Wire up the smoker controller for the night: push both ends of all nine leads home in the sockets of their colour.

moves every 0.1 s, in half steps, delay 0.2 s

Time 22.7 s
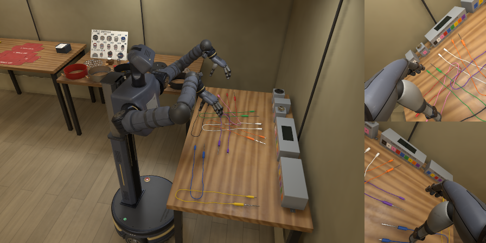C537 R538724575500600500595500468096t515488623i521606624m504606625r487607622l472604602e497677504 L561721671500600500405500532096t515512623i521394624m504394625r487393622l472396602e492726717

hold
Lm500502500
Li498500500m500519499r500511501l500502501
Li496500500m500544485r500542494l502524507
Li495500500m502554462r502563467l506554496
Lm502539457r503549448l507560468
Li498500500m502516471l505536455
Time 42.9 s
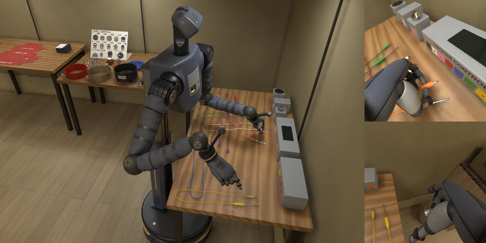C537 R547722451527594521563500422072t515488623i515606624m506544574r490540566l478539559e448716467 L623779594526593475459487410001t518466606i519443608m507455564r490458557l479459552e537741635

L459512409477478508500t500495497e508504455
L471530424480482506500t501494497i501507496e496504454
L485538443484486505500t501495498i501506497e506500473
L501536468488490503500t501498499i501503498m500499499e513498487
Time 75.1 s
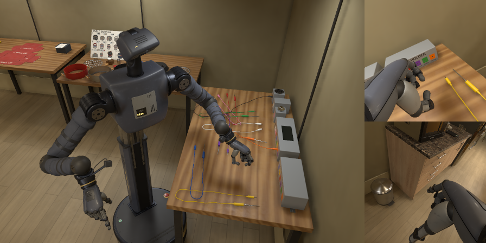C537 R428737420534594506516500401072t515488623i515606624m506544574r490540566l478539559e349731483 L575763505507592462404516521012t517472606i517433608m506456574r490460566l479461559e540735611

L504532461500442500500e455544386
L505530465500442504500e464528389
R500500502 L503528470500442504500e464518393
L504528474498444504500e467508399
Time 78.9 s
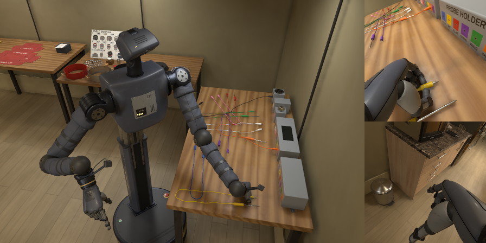C537 R427737420534594506516500401072t515488623i515606624m506544574r490540566l478539559e349731483 L585796484533594494481500402002t518467606i519443608m506456574r490460566l479461559e525734529

Lm500500497r500500497l501500497
Lt500496498i501505498m500500497r500500497
Lt500499499i500502499m500500497r500500497l501500498
Lm500500497r500500497l500500498
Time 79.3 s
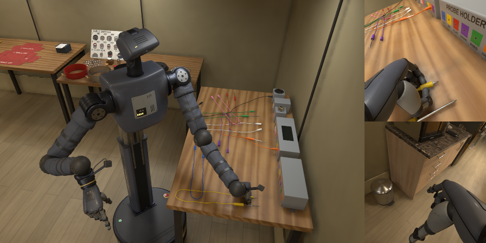C537 R427737420534594506516500401072t515488623i515606624m506544574r490540566l478539559e349731483 L585796484533594494481500402000t518466606i519444607m506456571r490460563l479461557e525734529

Lm500500497r500500497l500500498
Lm500500497r500499498l500499498
L500494502
L500484504498500500500
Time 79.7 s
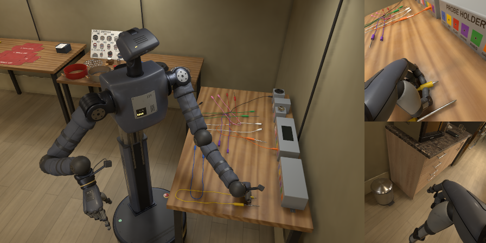C537 R427737420534594506516500401072t515488623i515606624m506544574r490540566l478539559e349731483 L585796484533594494481500402001t518466605i519443607m506456567r491460560l479461554e525734529

L505468512492502501500m500499499r499499499l500499499
L508454525486502503500
L513450549480504504500r499499499
L518450569474506504500t500498499i501504498m500500499r500499499l500500499
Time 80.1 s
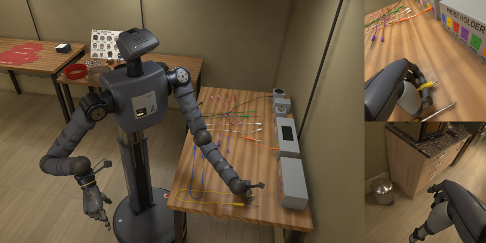C537 R427737420534594506516500401072t515488623i515606624m506544574r490540566l478539559e349731483 L585793485533594491480498402001t518466605i519443607m507456565r490459558l479459553e525737533

L524454586472508505500t500497499
L529462600470508505500t500496498i501505497m500500498r500499499
L532472608470506505500t500495497i501506497r500499499e500528608
L532478609474504504500i501505498r500499499l500499499e500520604
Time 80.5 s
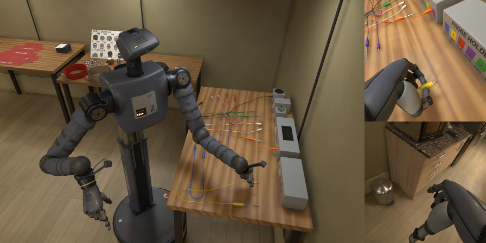C537 R427737420534594506516500401072t515488623i515606624m506544574r490540566l478539559e349731483 L589782498529592473477479405001t518466606i519443607m507455564r490458557l478459552e524747552

L532484609478504504500t500499499i500502499
L530492610482502504500m500500501
L530498610488500503500l501501501
L532500609494498501500r500500501
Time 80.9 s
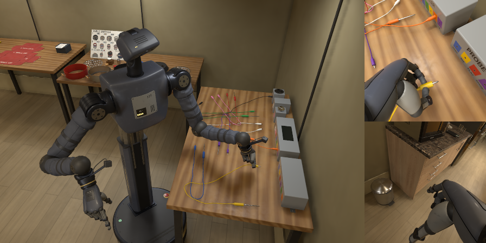C537 R428737420534594506516500401072t515488623i515606624m506544574r490540566l478539559e349731483 L596776522524585453474459412001t518465605i519443607m507455563r490457556l478458551e524752574

L532504609500496500500m500500501e498492566
L530508608502494502500e500488562
L530514608506494501500e501488554
L532520606510494501500e502488548
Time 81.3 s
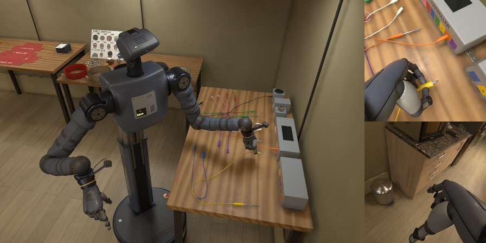C537 R427737420534594506516500401072t515488623i515606624m506544574r490540566l478539559e349731483 L603776546523583449476454415001t518465605i518443607m507455564r490457557l479459552e522752590

L531524592510492501500e505488538
L529526572510492501500
L527526548508494501500i501503498
L524524526506498499500
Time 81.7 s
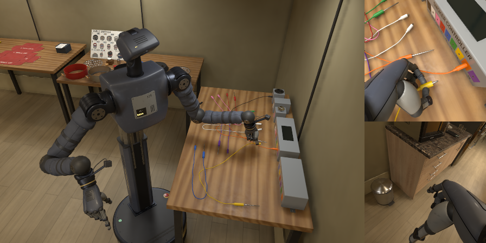C537 R427737420534594506516500401072t515488623i515606624m506544574r490540566l478539559e349731483 L611780569524586455480459411001t518465605i518443607m507455564r490457557l479459552e523749601

L515516509
L506506501502498500500i500503499
hold
hold
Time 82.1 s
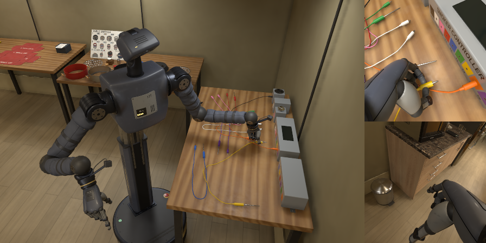C537 R428737420534594506516500401072t515488623i515606624m506544574r490540566l478539559e349731483 L616786576525588459483462409001t518465605i519443607m507455564r490457557l479459552e525748602

Lt500498499i501505498
hold
L506502497
L518504496
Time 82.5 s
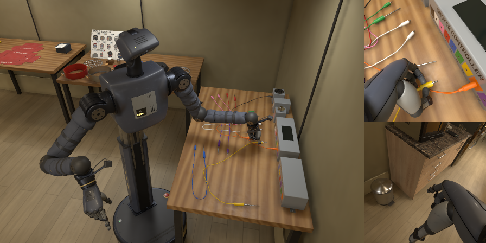C537 R427737420534594506516500401072t515488623i515606624m506544574r490540566l478539559e349731483 L616786576525588460483463409001t518465605i519443607m507455564r490457557l479459552e525748602

L535506493
L551508489
L555506489
L549502491500500498500t500497499
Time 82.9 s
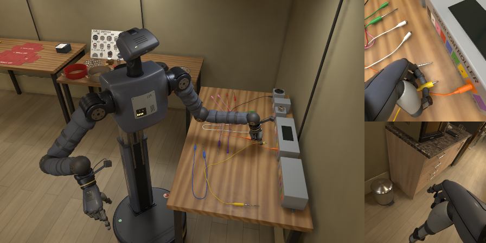C537 R427737420534594506516500401072t515488623i515606624m506544574r490540566l478539559e349731483 L620787575526588459483463409001t518465606i519443607m507455564r490457557l479459552e529747600

L533502493t500496499i501505498m500500499r500500499
L520500496t500497499i500504498
L512498497
L510498497i501504498m500500501
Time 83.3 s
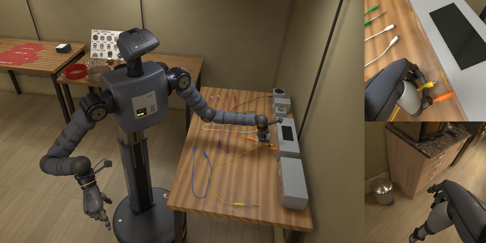C537 R428737420534594506516500401072t515488623i515606624m506544574r490540566l478539559e349731483 L630788573526588459483463409001t518466606i519444608m507455564r490457557l479459552e537744595

L508500499r500500501
L506500499
L506500499
L508500499
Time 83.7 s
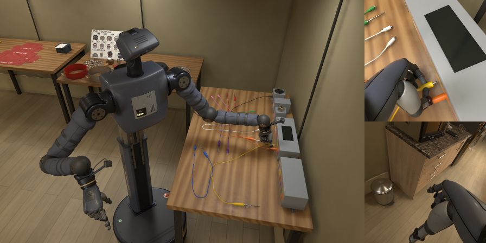C537 R427737420534594506516500401072t515488623i515606624m506544574r490540566l478539559e349731483 L633788572526588459483463409001t518466606i519444608m507455564r490457557l479459552e539743594

hold
L504498498
Lt501496498m500500499r499500499
Lt501495498i501505498
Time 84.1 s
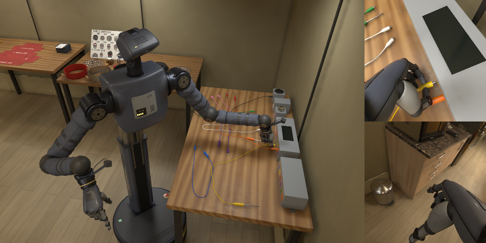C537 R427737420534594506516500401072t515488623i515606624m506544574r490540566l478539559e349731483 L634788572526588459483463409001t518466606i519444608m507455564r490457558l479459552e540742593

Lt501494497i501507497l500499499
Lt502488494i502512493m500500501l500499500
L504500496t503479487i504519486r500500501l500500501
L506498495t504476484i505522483r501500500
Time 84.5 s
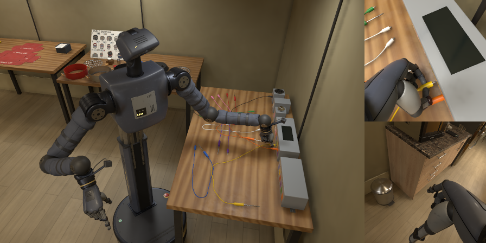C537 R427737420534594506516500401072t515488623i515606624m506544574r490540566l478539559e349731483 L634787572526588459483463409001t518466606i519444608m507455564r490458557l478459552e540742593

L508498495i505523482m500500499r500500499l500500499
L512498495t504476484
L518496496r500499499
L520496496i506524482m500500499
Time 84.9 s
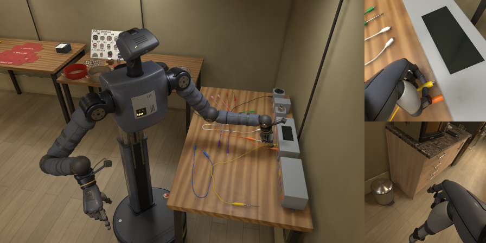C537 R427737420534594506516500401072t515488623i515606624m506544574r490540566l478539559e349731483 L634788572526588460483463409000t518464605i519444608m507455564r490458557l478459552e541742593

L522494494
L524494494
L523496492
L523496490498502498500
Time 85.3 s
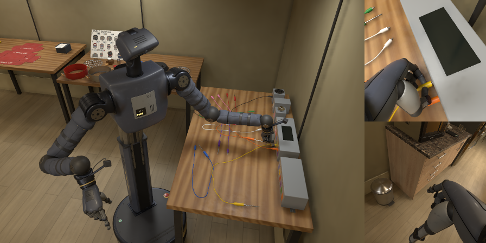C537 R427737420534594506516500401072t515488623i515606624m506544574r490540566l478539559e349731483 L636787572525588460484463409000t516463605i518444608m507455563r490457556l478458551e543741591

R504500498
L515494493500502498500
hold
hold
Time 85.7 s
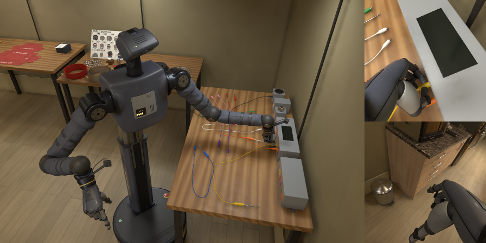C537 R427737421534594506516500401072t515488623i515606624m506544574r490540566l478539559e349731483 L637787572525588459484462409000t516463605i518443608m507455563r490457556l478458551e544740591

L511496493
L506496495
L500496496
L498498496
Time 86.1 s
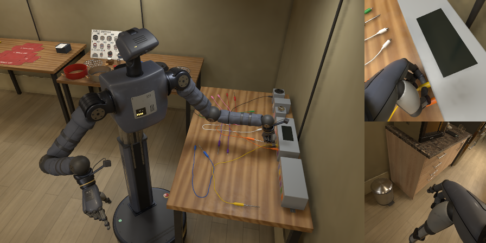C537 R427737420534594506516500401072t515488623i515606624m506544574r490540566l478539559e349731483 L637787572526588459483463409000t516463605i518443608m507455563r490457556l478458551e543740591

R502502500 L496498496
hold
hold
Lt503478484i506523482
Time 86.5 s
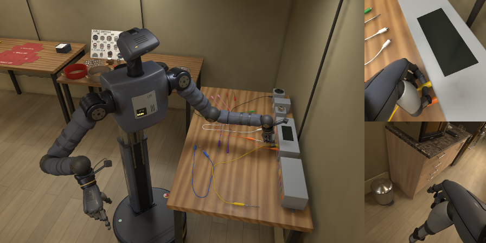C537 R428737420534594506516500401072t515488623i515606624m506544574r490540566l478539559e349731483 L637788572526588459483463409000t518463606i518444608m507455563r490457556l478458551e542741592

L500498496t501488494i502513493
R498500498 Lt500501500i500501500
L504496496t500502500i499499500
Lt500503500i497498499
Lt500504500i499497499
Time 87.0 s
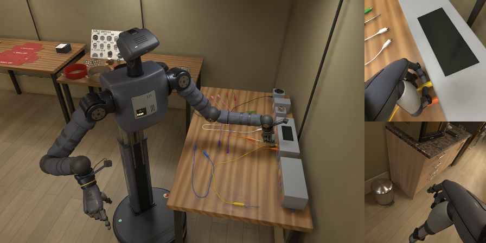C537 R427737420534594506516500401072t515488623i515606624m506544574r490540566l478539559e349731483 L636787572525588459483463409000t518464606i521443609m507455563r490457556l478458551e542741592

L498500498t500507501i499492499m500501503r500502502l501501502
L492494503i499492499m500501507r500502504l500501503e497500512
L489484507i499495499m500502507r500502507l501502506
L481468512502508500500t500501500i500500499m500500506
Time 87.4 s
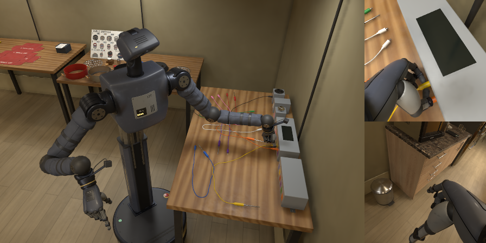C537 R427737420534594506516500401072t515488623i515606624m506544574r490540566l478539559e349731483 L637787571526588459482463409007t518469606i518437608m507456564r490457557l478459551e543741591

L469458515504520500500i500501500m500500505l500500503
L451452515508534497500r500500502l500500502
L435452512510546495500r500500502
L422462507512554495500r500500502
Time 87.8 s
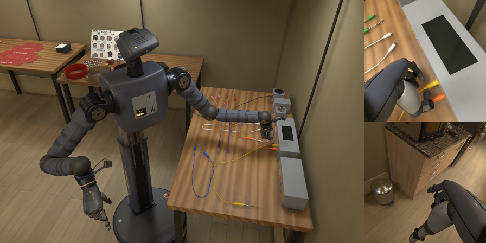C537 R427737420534594506516500401072t515488623i515606624m506544574r490540566l478539559e349731483 L633781573523588459476464410012t518472607i517433607m507457572r490459563l478460557e540741597

L416474504511556493500i500501500l501500501e433496579
L414484502509554491500e427490577
L412490500509554491500
L412496500507554491500
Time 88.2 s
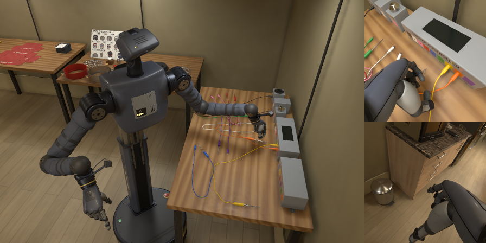C537 R427737420534594506516500401072t515488623i515606624m506544574r490540566l478539559e349731483 L616772575512591460442474423012t518472607i517434608m507457574r490459565l479461559e526742614

L412504502505554489500
L412512502505554487500
L412520502505554487500e413456562
L416532500503554488500e421446558
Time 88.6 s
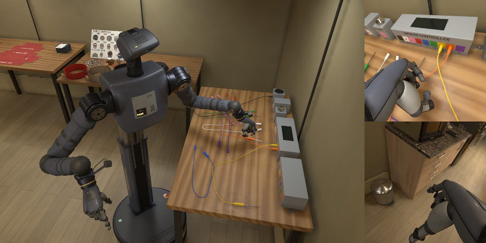C537 R427737420534594506516500401072t515488623i515606624m506544574r490540566l478539559e349731483 L596772576503593463413483453011t518472607i517434608m507457574r490459566l479461559e508738629

L422542501501554488500
L438544502499548488500
L454546502499540490500
L470542501499528494500
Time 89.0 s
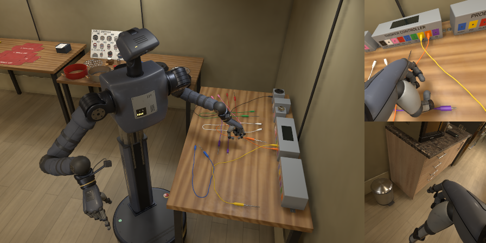C537 R427737420534594506516500401072t515488623i515606624m506544574r490540566l478539559e349731483 L577778576497594466401494492011t518472607i517434608m507457574r490459566l479461559e490727642

L484534499498518496500
L494520501498510498500
hold
hold
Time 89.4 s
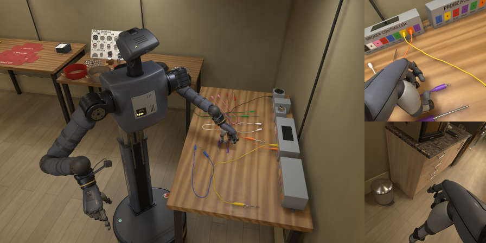C537 R427737420534594506516500401072t515488623i515606624m506544574r490540566l478539559e349731483 L569787577495594466401500515011t518472607i517434608m507457574r490459566l479461559e488720647

hold
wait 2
L502498498
hold
hold
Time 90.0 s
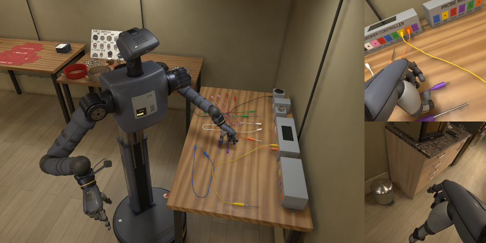C537 R427737420534594506516500401072t515488623i515606624m506544574r490540566l478539559e349731483 L569788577494594466401500516011t518472607i517434608m507457574r490459566l479461559e489719647

hold
L497506486
L495514472500502500500
L495528468
L496540474500502500500
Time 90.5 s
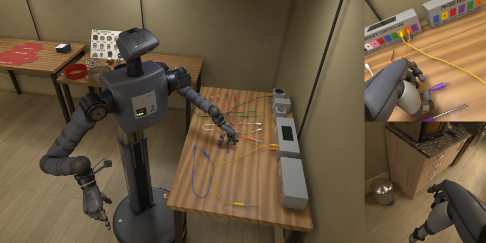C537 R427737420534594506516500401072t515488623i515606624m506544574r490540566l478539559e349731483 L569788575494594466401500516011t518472607i517434608m507457574r490459566l479461559e489721646

L497534484
L498520496
L500508500
L500502500
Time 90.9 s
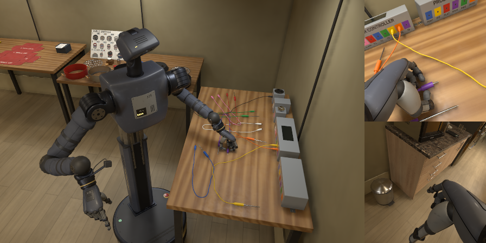C537 R427737420534594506516500401072t515488623i515606624m506544574r490540566l478539559e349731483 L568795570494594466402500518011t518472607i517434608m507457574r490459566l479461559e489727642

hold
hold
Lt500495500i501505500
hold
Li501505500
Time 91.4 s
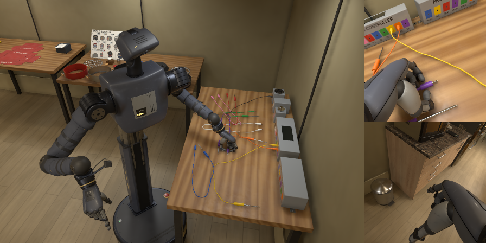C537 R427737420534594506516500401072t515488623i515606624m506544574r490540566l478539559e349731483 L568796570494594466402500518011t518472606i517434608m507457574r490459566l479461559e489727641

Li500505500
Lt500499500i500505500
Lt500498500i501505500
Li500500499
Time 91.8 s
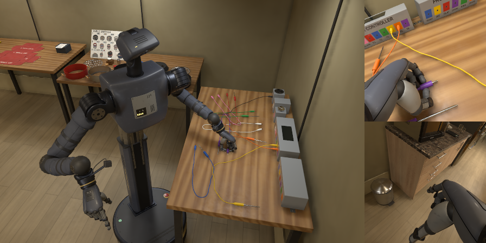C537 R427737420534594506516500401072t515488623i515606624m506544574r490540566l478539559e349731483 L568796570494594466402500518003t518467606i518440608m507457574r490459566l479461559e489727641

Lt500498498i500502498
Lt500495497i501505497m500500497r500500497l500500498
Lt501493496i502508496
Lt501496498i501505498m500500497r500500497l500500497
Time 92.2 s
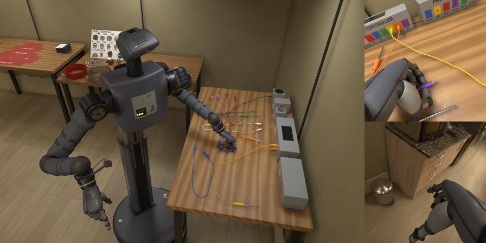C537 R427737420534594506516500401072t515488623i515606624m506544574r490540566l478539559e349731483 L568796570494594466402500518001t518466606i518442607m507457574r490459566l479461559e489727641

Lt500499499i500502499m500500497r500500497
Lm500500497l501499498
Lm500500497r500500497l501499498
Lt500499500m500500497l500500498
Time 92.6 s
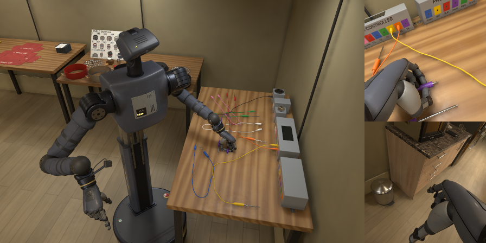C537 R427737420534594506516500401072t515488623i515606624m506544574r490540566l478539559e349731483 L568796570494594466402500518000t518466605i519444607m507457570r490459562l479461556e489727641

L500496500
L500488500m500499498r499499498l500499498
L504476500500494502500t500497499i500504499
L508460499500482504500
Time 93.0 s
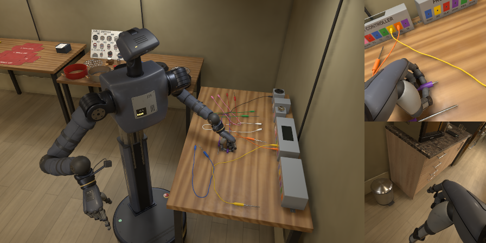C537 R427737420534594506516500401072t515488623i515606624m506544574r490540566l478539559e349731483 L568796570494594466402500518001t518466606i519443607m507457566r490460559l479460554e489727641

L518446496503470508500
L531438493501456510500
L547440492501446508500t501496498i501505497m500499499r500499499e512564437
L559452488500442504500t501495498i501506497l500500499e533568423
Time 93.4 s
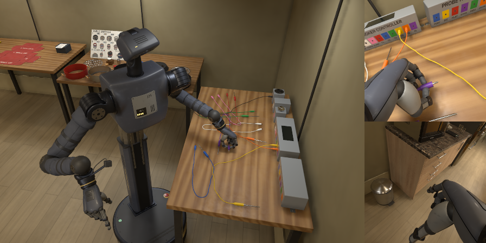C537 R427737420534594506516500401072t515488623i515606624m506544574r490540566l478539559e349731483 L570788570495594466400496505001t518466606i518444608m507456565r490459558l479459552e486731638

L565466486502440500500t501494497i501507497m500500498r500499499e544568410
L567478486505440493500t501493497m500500499r500499499
L567490486509442489500t501492496i502508496e551552401
L563500482513444487500e561536416
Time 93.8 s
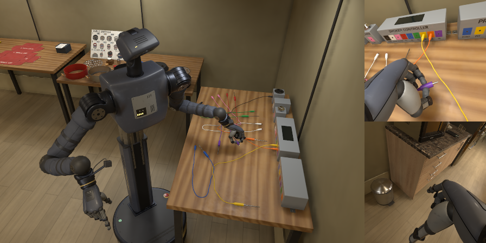C537 R427737420534594506516500401072t515488623i515606624m506544574r490540566l478539559e349731483 L582777567507594466407493463001t518466606i519444608m507455564r490458557l478459552e491745622

L559508483519444484500t501491496i502509495e565524424
L557512485520446482500e561518416
L555516483523448484500e558512406
L548522481527448485500e559506400
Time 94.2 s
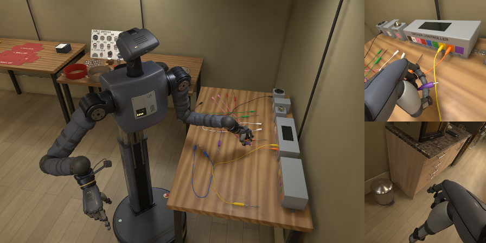C537 R427737420534594506516500401072t515488623i515606624m506544574r490540566l478539559e349731483 L596777565527595482432506427001t518466606i520445608m507455563r490457556l478459551e503753602

L543524484527452487500e558498408
L535524487523462490500
L527522491517472492500t502493497i499506497m500500499l500499499
L522520494512480495500t502495498i499504498l500499500e527488449
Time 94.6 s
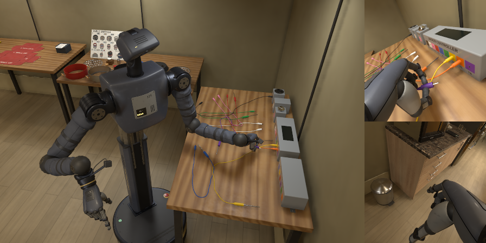C537 R427737420534594506516500401072t515488623i515606624m506544574r490540566l478539559e349731483 L608781562539591513466527410001t517466606i521445608m507455563r490457556l478459551e516755582

L514514497508488497500i499504498m500500501e515492464
Ll501501501e504496484
Lr500500501
L500498500
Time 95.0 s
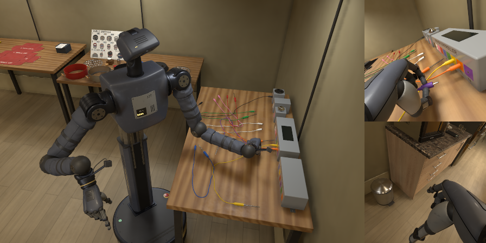C537 R427737420534594506516500401072t515488623i515606624m506544574r490540566l478539559e349731483 L613785561540587529483538409001t518466607i519445608m507455563r490457556l478458551e523752570

hold
L508502499
L520504496498498502500
L533506493498496502500
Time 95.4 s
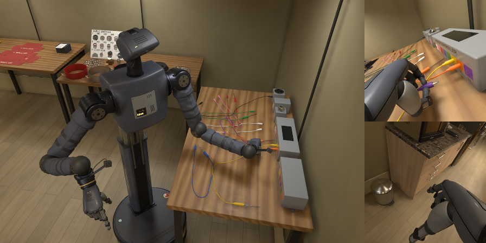C537 R427737420534594506516500401072t515488623i515606624m506544574r490540566l478539559e349731483 L613785561540587529483538409001t518466607i519444608m507455564r490457557l478459552e522752570

L549508489500494502500
L555506489500494502500
L549504489i501505497
L537502493498498500500
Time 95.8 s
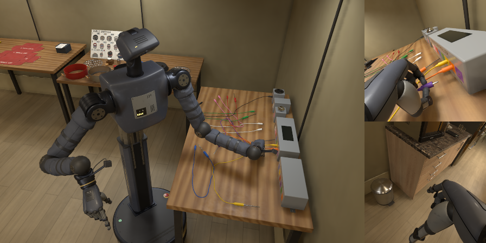C537 R427737420534594506516500401072t515488623i515606624m506544574r490540566l478539559e349731483 L620787560538588530485538409001t518466606i519444609m507455564r490457557l478459552e529749565

L524498496
L514498497
L508500497
L508500497t501496498
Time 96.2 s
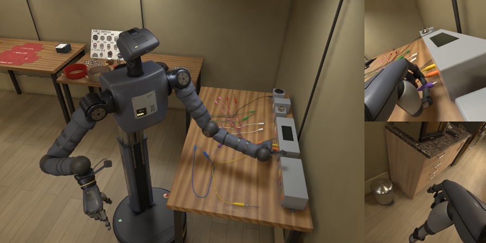C537 R427737420534594506516500401072t515488623i515606624m506544574r490540566l478539559e349731483 L628787558537588530487537408001t518466606i519444608m507455564r490457557l478459552e538743560

L508500499
L508500499
L508500497t501495498
L506498497
